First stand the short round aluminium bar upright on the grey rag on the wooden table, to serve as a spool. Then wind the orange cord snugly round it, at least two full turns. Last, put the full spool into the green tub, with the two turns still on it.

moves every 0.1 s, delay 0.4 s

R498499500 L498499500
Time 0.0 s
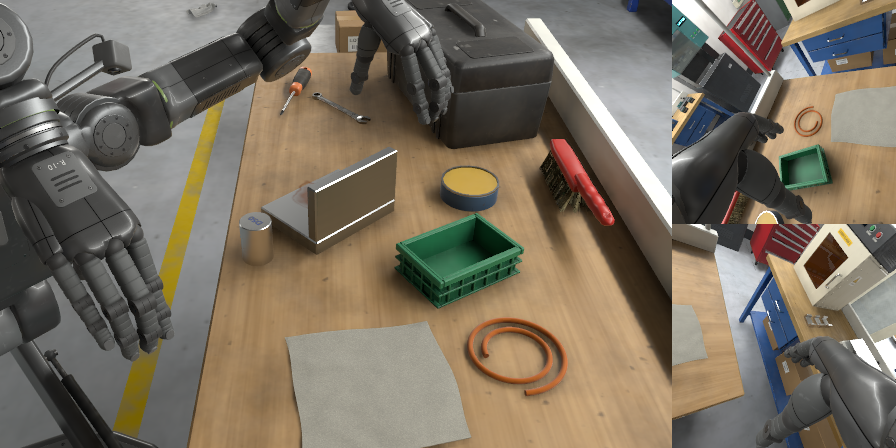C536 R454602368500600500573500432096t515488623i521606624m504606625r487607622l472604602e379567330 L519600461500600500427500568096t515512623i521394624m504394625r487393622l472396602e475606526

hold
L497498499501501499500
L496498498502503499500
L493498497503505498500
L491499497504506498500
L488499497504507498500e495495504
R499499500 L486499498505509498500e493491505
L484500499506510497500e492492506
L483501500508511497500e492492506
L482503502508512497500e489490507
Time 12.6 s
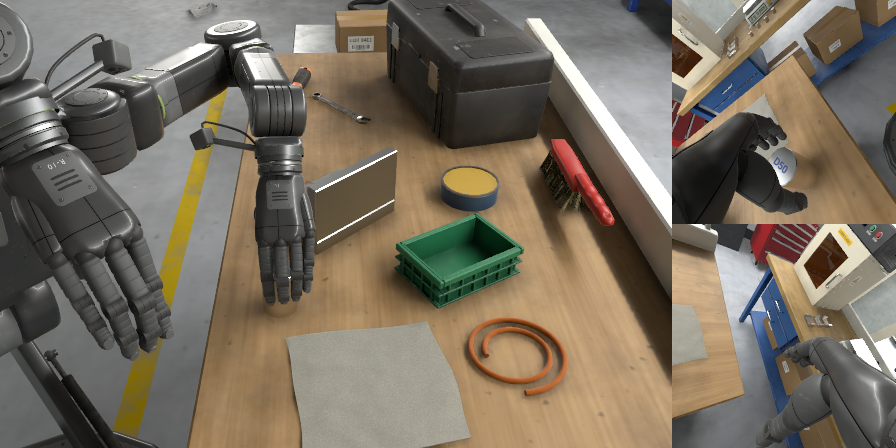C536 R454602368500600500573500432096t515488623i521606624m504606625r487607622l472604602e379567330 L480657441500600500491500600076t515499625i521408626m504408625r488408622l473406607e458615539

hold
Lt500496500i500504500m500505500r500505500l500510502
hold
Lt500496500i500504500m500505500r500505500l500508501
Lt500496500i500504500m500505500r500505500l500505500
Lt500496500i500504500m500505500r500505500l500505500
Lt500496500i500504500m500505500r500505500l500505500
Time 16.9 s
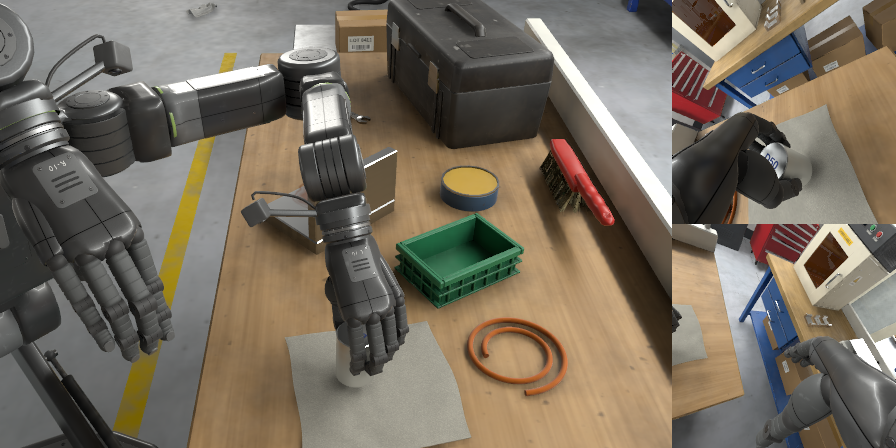C536 R454602368500600500573500432096t515488623i521606624m504606625r487607622l472604602e379567330 L506657405499600500463500593040t516481624i521427625m504425625r488433622l472431609e491614506

L498498500
hold
L498499500t500479495i500512497m500508498r500501500
Lt501500500i500501500m500501500r500501500
Lt500501500i500499500m500499500r500499500l500499500
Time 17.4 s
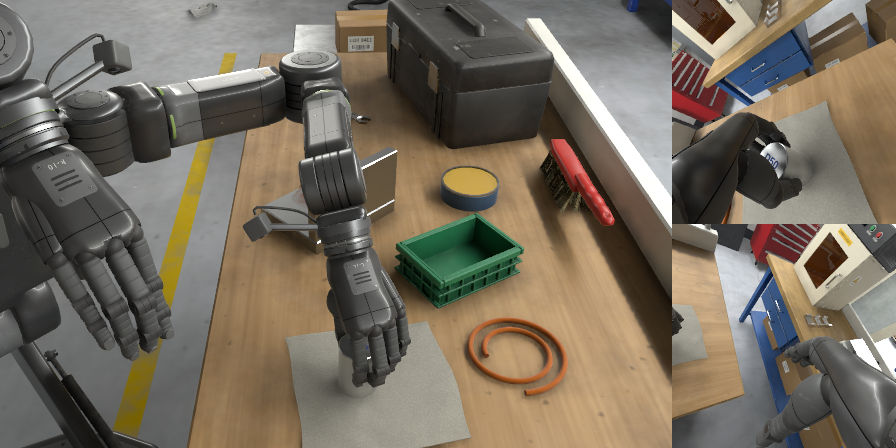C536 R454602368500600500573500432096t515488623i521606624m504606625r487607622l472604602e379567330 L507660405500600500462500593040t516481624i521427625m504425625r488433622l472431609e491615506

Lt500501500i500498500m500498500r500498500l500498500
Lt500501500i500498500m500497500r500497500l500497500
Lt500502500i500497500m500497500r500496500l500496500
Lt499508500i500492500m500492500r500489500l500487500
Lt499511500i500487500m500488500r501486500l500482500
Lt499513500i500486500m500486500r500481500l501485499
Lt500508500m500491500r500486500
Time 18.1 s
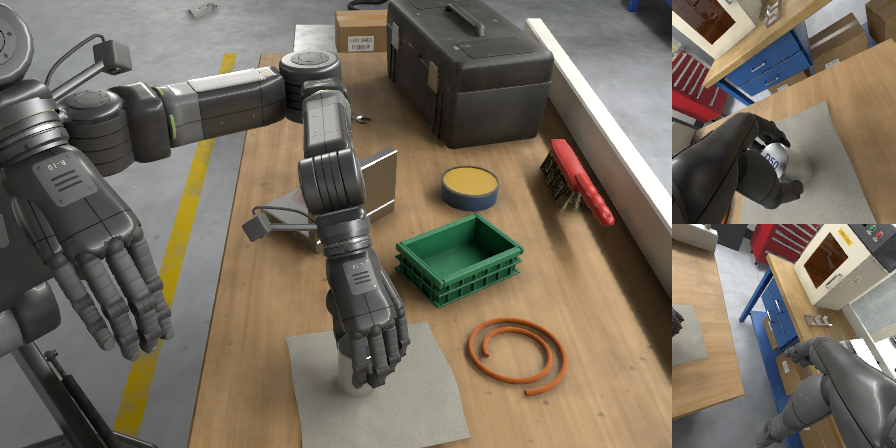C536 R454602368500600500573500432096t515488623i521606624m504606625r487607622l472604602e379567330 L506660405500600500462500593045t516484625i521425625m504422625r487431622l472429609e491615506

Lm500498500l500496498
Ll499495498
hold
hold
hold
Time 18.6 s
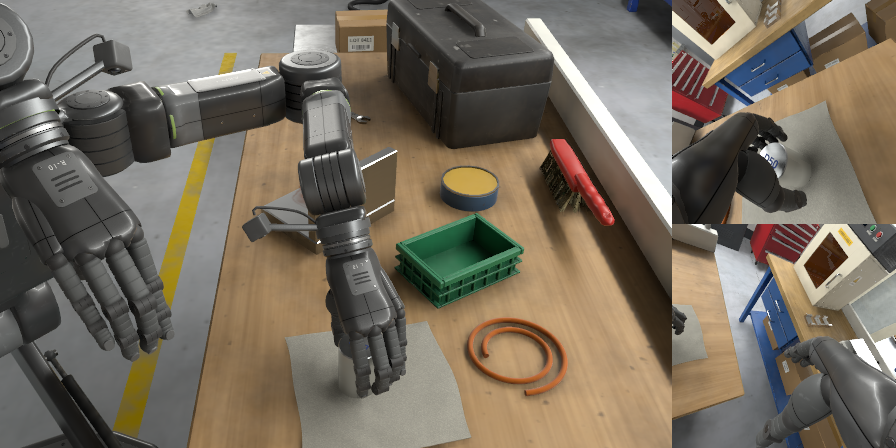C536 R454602368500600500573500432096t515488623i521606624m504606625r487607622l472604602e379567330 L506660405500600500463500593074t515497625i522409626m504407625r488410622l473412609e491615506

hold
L499494500
L500487500
L501478500
L502470500
L502469500
L501472500
L500481500
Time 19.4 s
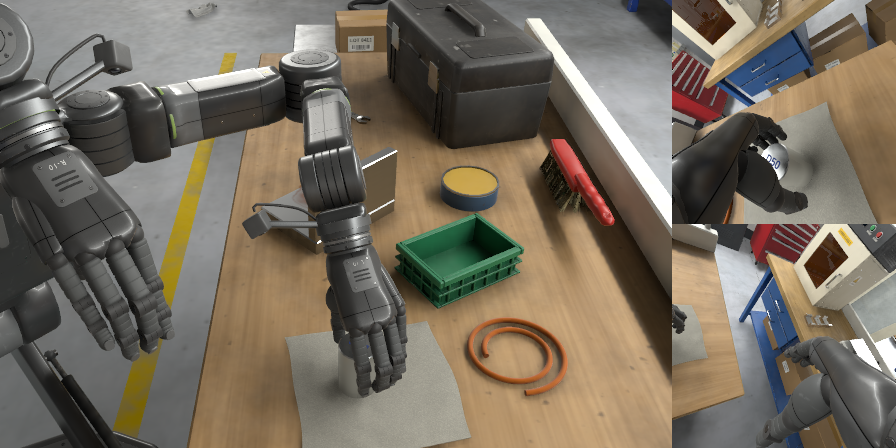C536 R454602368500600500573500432096t515488623i521606624m504606625r487607622l472604602e379567330 L507659405500600500462500593075t515499625i522408626m504408626r487408622l473410609e491615506

L499490500
hold
hold
hold
hold
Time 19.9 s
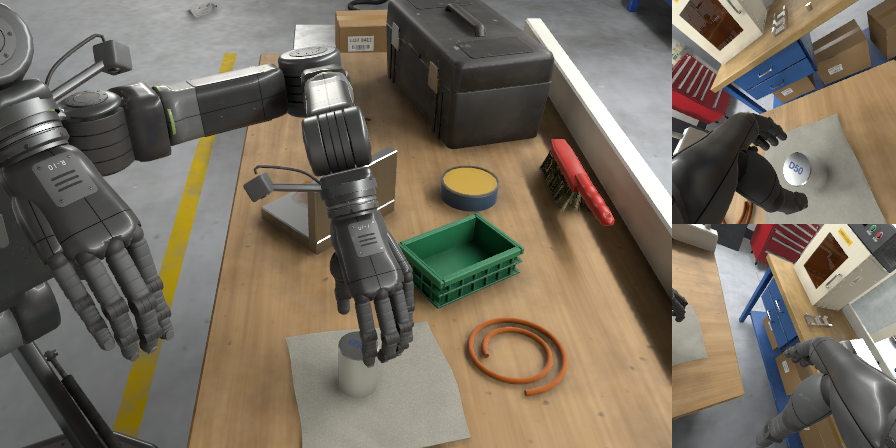C536 R454602368500600500573500432096t515488623i521606624m504606625r487607622l472604602e379567330 L508646405500600500462501593075t515499625i522408626m504408626r487408622l473410609e491612504

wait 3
Li499499500m500501500
Lt500503500i498496500m500513497r500507499l500498499
L498498501t500508500i496491500m501535482r500530491l502516502
Lt500512499i495488499m502542463r502548468l505543490
Lt500510498i496491498m502532454r503542454l506549464
Lr502521456l503530451
Lm501504485r501505475l501507463
L499499499m500501496l499497483
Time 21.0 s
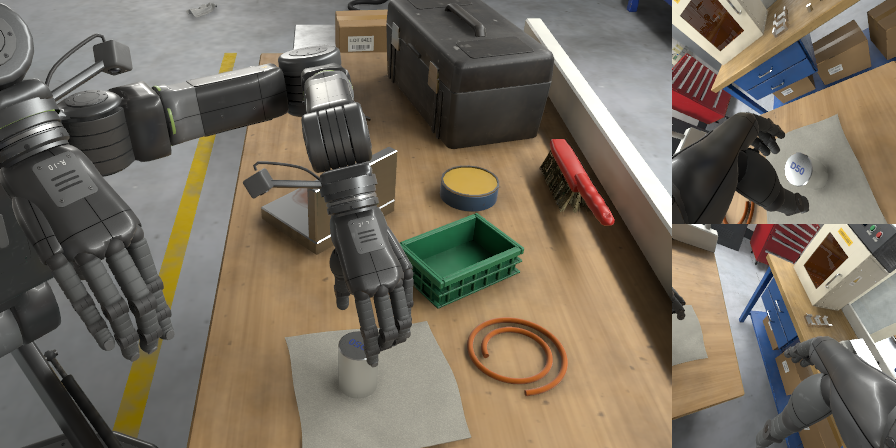C536 R454602368500600500573500432096t515488623i521606624m504606625r487607622l472604602e379567330 L508646405500600500462500593072t515504625i519401626m504434615r487428617l474421612e491612504

Lt500501500r500500497l500499494
Lr500500498
hold
hold
L506498501500499500500t500490502i500505502
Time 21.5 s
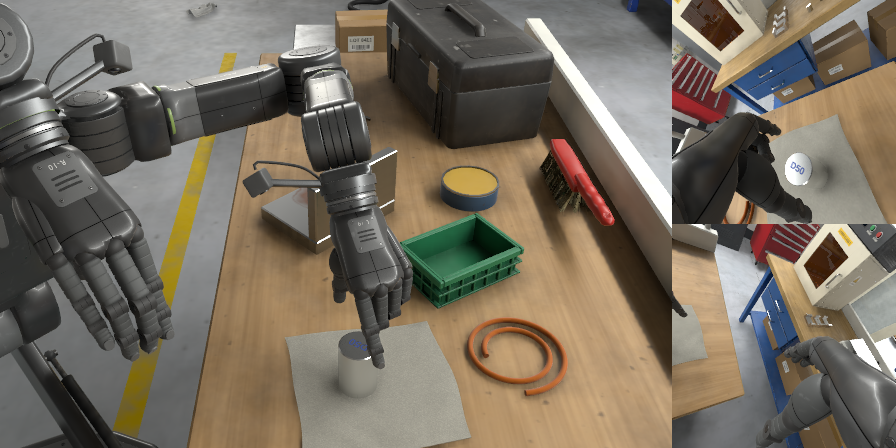C536 R454602368500600500573500432096t515488623i521606624m504606625r487607622l472604602e379567330 L508645405500600500462500593071t515512623i516394624m506456575r490460568l478461562e491612504

L515498501500498500500t500488502i500511502
L526497501500496500500t500489501i500511501
L534497501500495500500t500491499i500512498
L538497501500494500500t500491493i500510491
L540498501500494499500t500489487i500512484e504497491
L540500501500494499500t500489484i500511485
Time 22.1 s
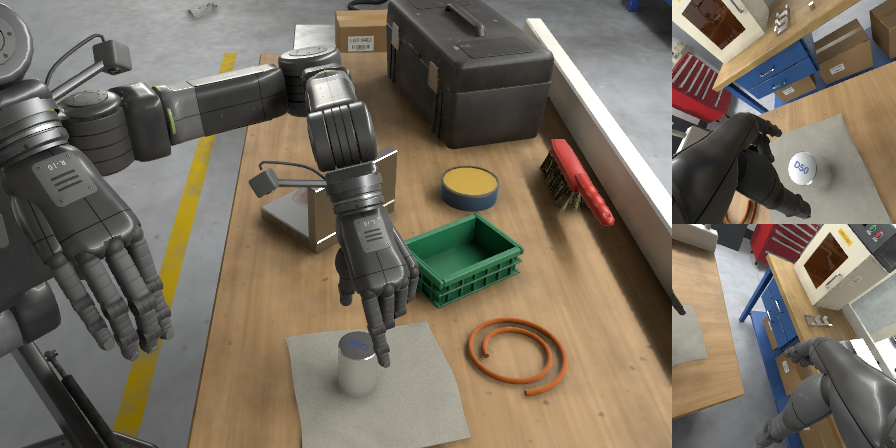C536 R454602368500600500573500432096t515488623i521606624m504606625r487607622l472604602e379567330 L510645405500600500461500592062t515505625i516400625m506456575r490460566l478461560e491612504

L540502502500494499500t500496491i500504493
L539507502500494500500t500495494i500502497
L539510502500494499500t500496499i500502500m500500499l501500499
L538512501500494499500t500499498i500501498
L537513501500494499500t500498499i500502499
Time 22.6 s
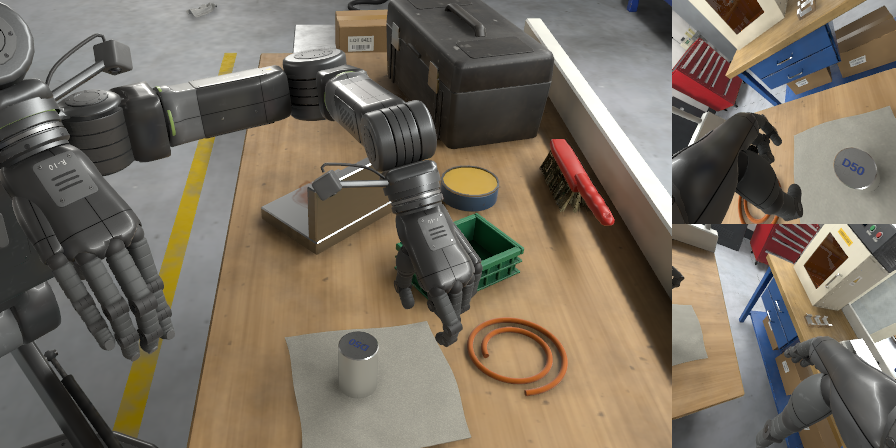C536 R454602368500600500573500432096t515488623i521606624m504606625r487607622l472604602e379567330 L529645406500600500453500588034t516488613i516421611m506456575r490460566l478461560e493611500

L537512501500494499500t501493499i501507498m500500497r500499498l500500498
L536513502500494499500t500500499i500499500m500500501r500499500l500500501
L536513502500494499500i500498500m500500501r500500501l500500501
L535512502500494500500
L528509501500495500500e504501479
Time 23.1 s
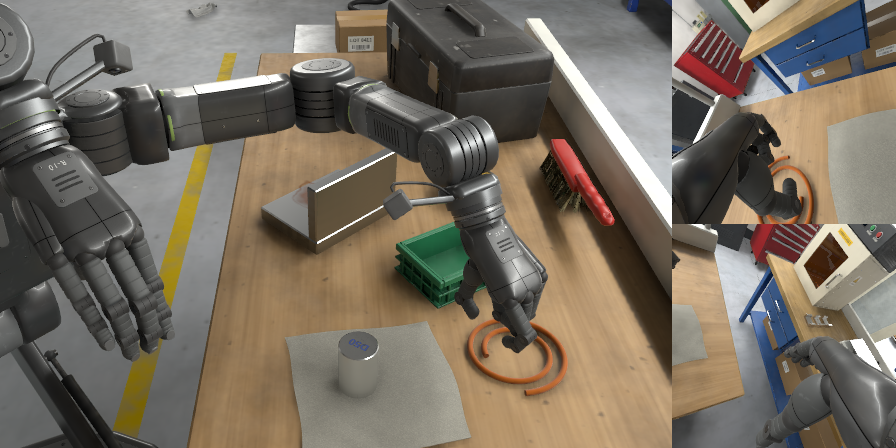C536 R454602368500600500573500432096t515488623i521606624m504606625r487607622l472604602e379567330 L549651407500600500444500583028t516483608i516423608m506456574r490460566l479461559e496613493

L520506500500497499500e503499484
L511502500500498499500
L503500501500499499500
L499498500
hold
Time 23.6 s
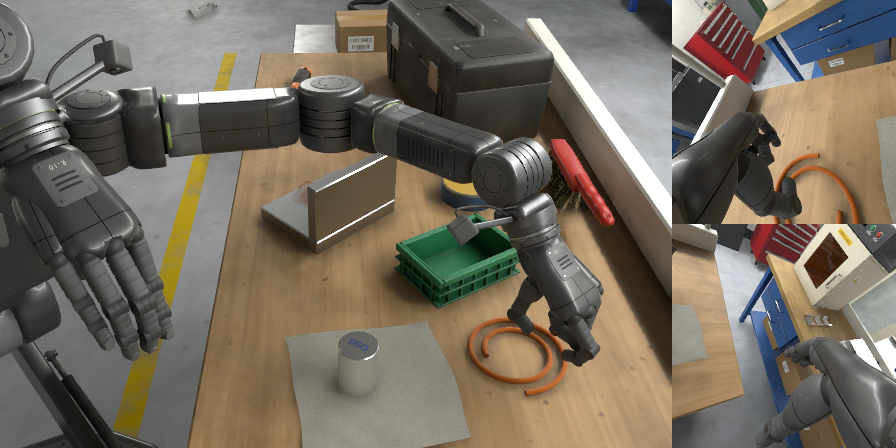C536 R454602368500600500573500432096t515488623i521606624m504606625r487607622l472604602e379567330 L567658407499600500436499577028t516483607i516423607m506456574r490460566l479461560e499615483

hold
L498506500
L498514501
L498519502
L498518502
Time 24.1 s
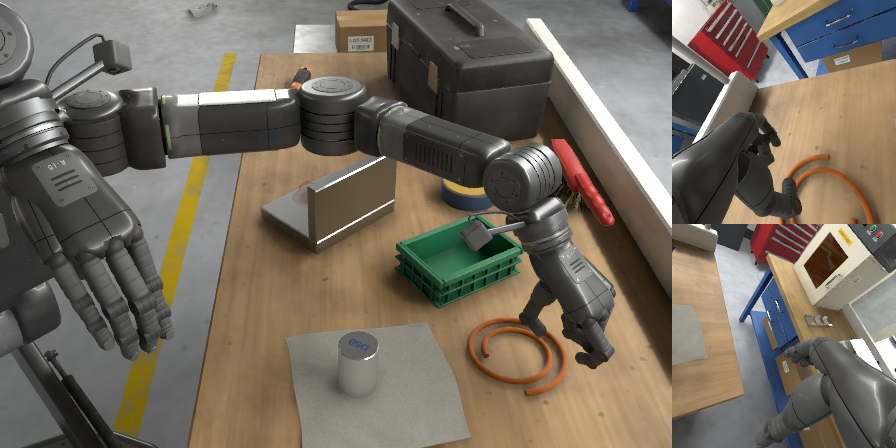C536 R454602368500600500573500432096t515488623i521606624m504606625r487607622l472604602e379567330 L570658408500600500435500576028t516483607i516423607m506456574r490460566l479461560e499615481

L497516501
L498514500
L498511500
L499509500
L498508500
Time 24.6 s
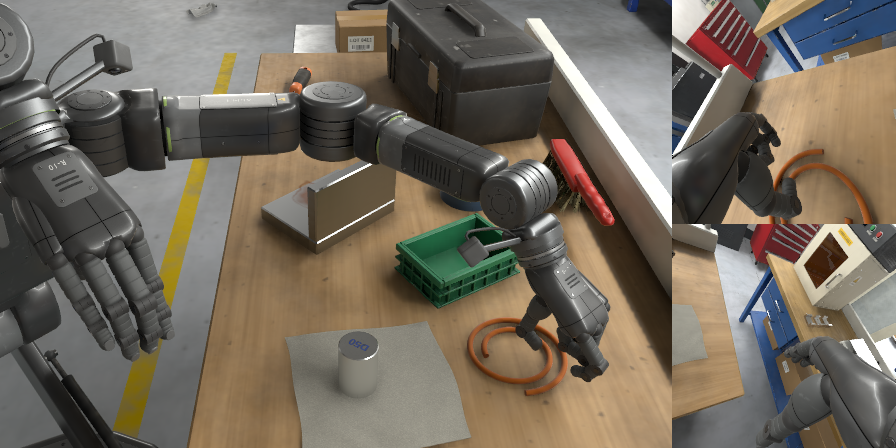C536 R454602368500600500573500432096t515488623i521606624m504606625r487607622l472604602e379567330 L570665408500600500435500576028t516483607i516423607m506456574r490460566l479461560e499618482

L499507500
L498504500
hold
hold
L499502500t501500500
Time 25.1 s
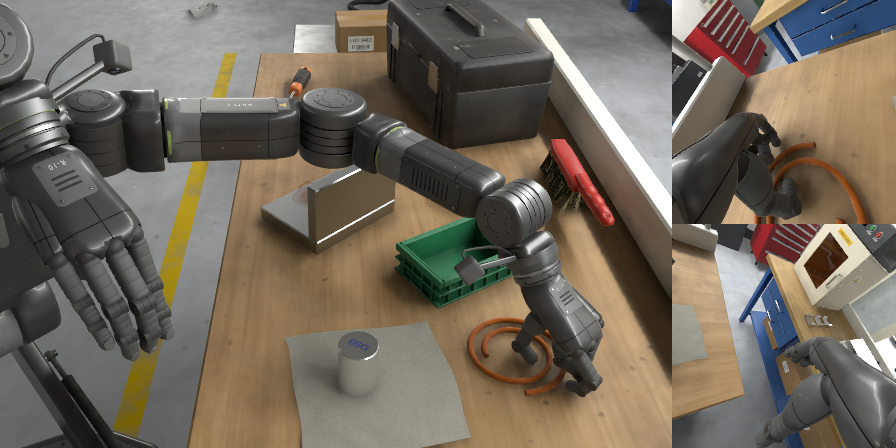C536 R454602368500600500573500432096t515488623i521606624m504606625r487607622l472604602e379567330 L569672408500600500435500576028t516483607i516423607m506456574r490460566l479461560e499620482

hold
Lt501495500i500505500
hold
hold
Lt501497500i501504501
Li501504501
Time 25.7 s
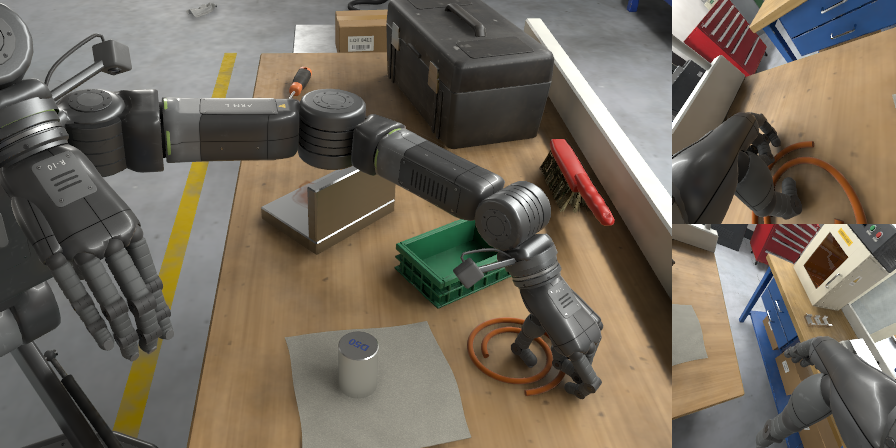C536 R454602368500600500573500432096t515488623i521606624m504606625r487607622l472604602e379567330 L569672408500600500435500576028t516483606i516423607m506456574r490460566l479461560e499621482

Li501504501
Lt500498500i500505500
Lt500496500i500505500
hold
Lt501496501i501504501
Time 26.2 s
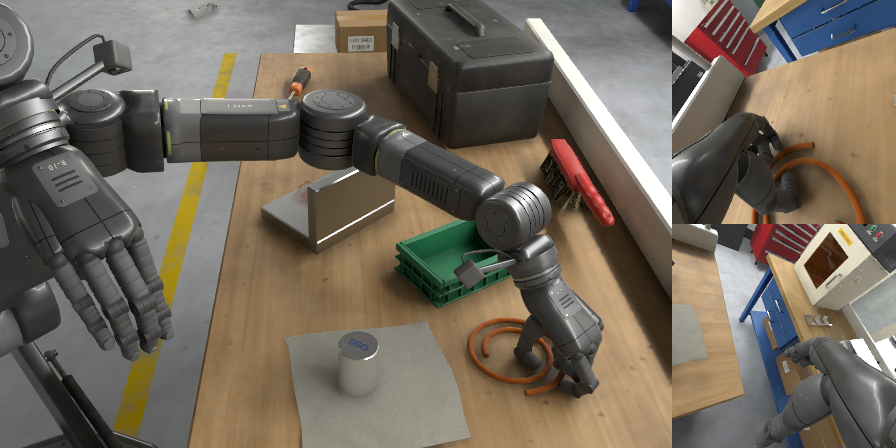C536 R454602368500600500573500432096t515488623i521606624m504606625r487607622l472604602e379567330 L570672408500600499435501576019t517478606i517430607m506456574r490460566l479461560e499621481

Li501504501
Lt500497500i500504500
Lt500496500i500505500
Lt500496500i500505500
Lt500496500
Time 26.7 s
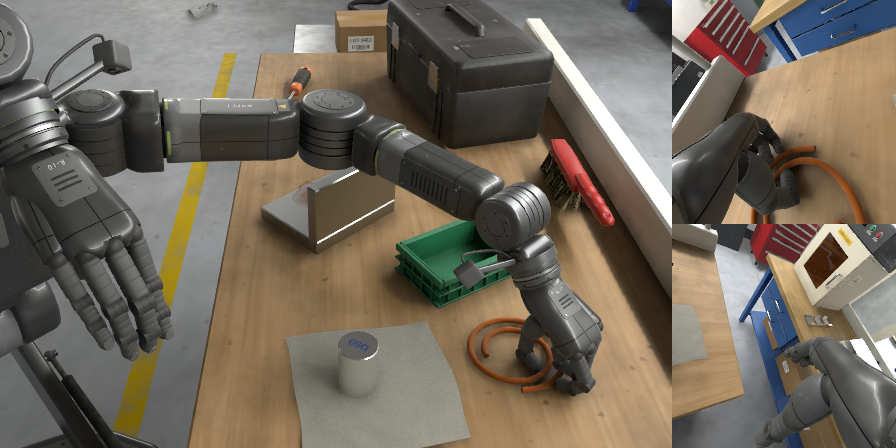C536 R454602368500600500573500432096t515488623i521606624m504606625r487607622l472604602e379567330 L569672408500600500435501576012t517474606i518436607m506456574r490460566l479461560e499621482

Lt500496500i500504501
Lt501496500i501505500
Lt501495500
Lt500499499i500502499
Lt501496498i501504498m500500499r500500498l500500498
Lt501495497i501505497m500500497r500500497
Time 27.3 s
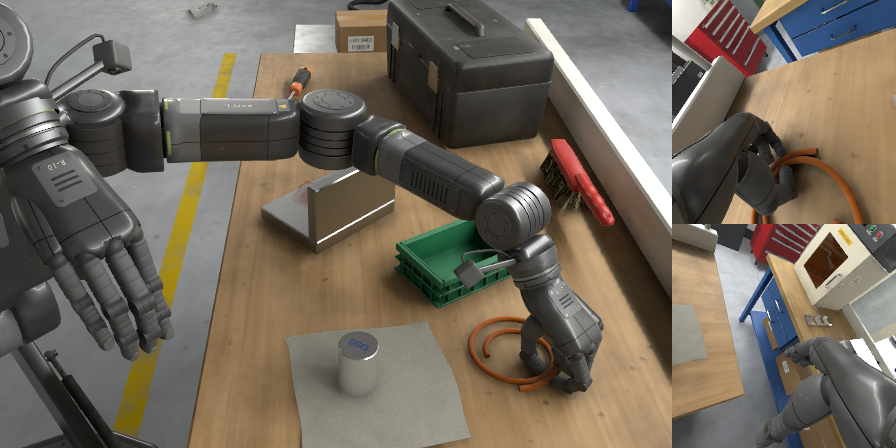C536 R454602368500600500573500432096t515488623i521606624m504606625r487607622l472604602e379567330 L569672408500600499435501576005t517469607i518442608m506456574r490460566l479461560e499621482

Ll501500497
Lm500500497r500500497
Lm500500497r500500497l501499497
Lm500500497r500500497
Lm500500497r500500497l500500498
Lm500500497l500500498
L498501501m500500497r500499498l500500498
L498496501l500499498
L498490501m500499498
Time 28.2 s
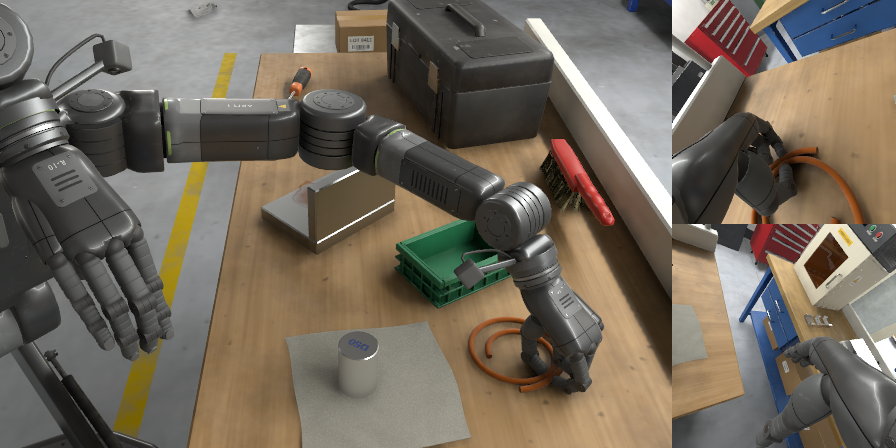C536 R454602368500600500573500432096t515488623i521606624m504606625r487607622l472604602e379567330 L570672408500600499435501576003t517467606i519442608m506456569r490460561l479460555e499621482

L498483500r500499499l500499499
L498477500
L498470500r499499499
L499463500
L499458500e501482496
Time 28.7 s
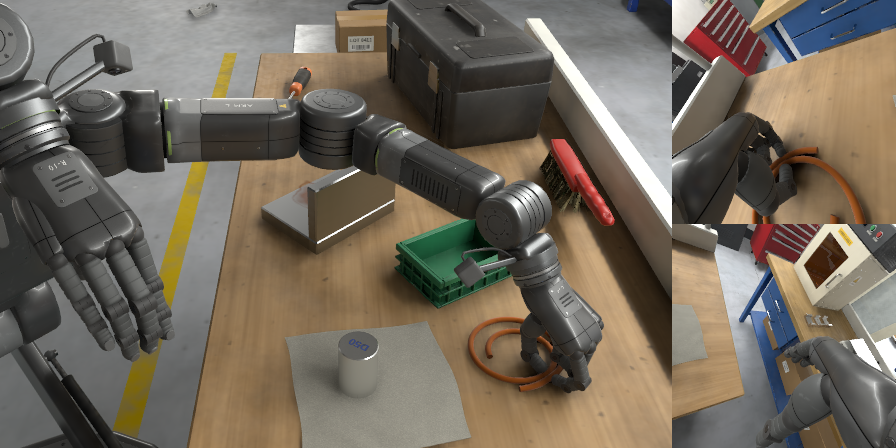C536 R454602368500600500573500432096t515488623i521606624m504606625r487607622l472604602e379567330 L569671408500600500435500576003t517467606i519442608m506456565r490459559l479459553e499620482

L498456500
L495456500500501500500
L491457501500503500500
L482462502500508500500
L472469504500512500500
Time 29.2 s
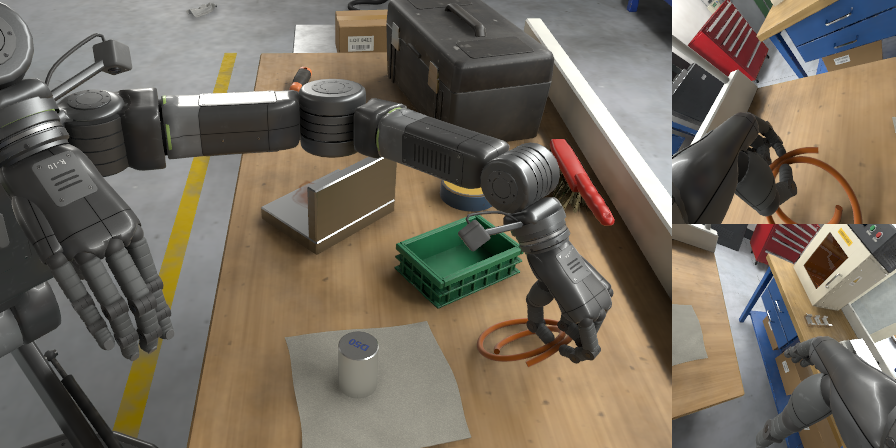C536 R454602368500600500573500432096t515488623i521606624m504606625r487607622l472604602e379567330 L569657408500600500435500576003t517467606i519442608m506455564r490458558l478459552e499615482

L463479505501516500500
L458485506500518500500
L457490506500518500500
L457490506500518501500e494499520
L457491505501519501500e494498517
